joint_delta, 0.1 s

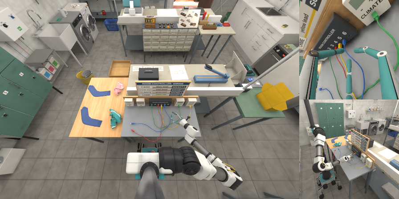R joints -37 57 -11 119 -6 -4 -138, 458 -273 949, 78 44 -45, -38 -25 -89, 31, tips 0 -22 200, 19 11 200, -19 11 199. Torso joints 512. Base. Head 0 60. Camera 37 -11 2020, 50 0 -87, 0 -100 -1

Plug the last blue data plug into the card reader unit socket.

R575548388517487502501501t500500500i500500500m500500500 B500500500
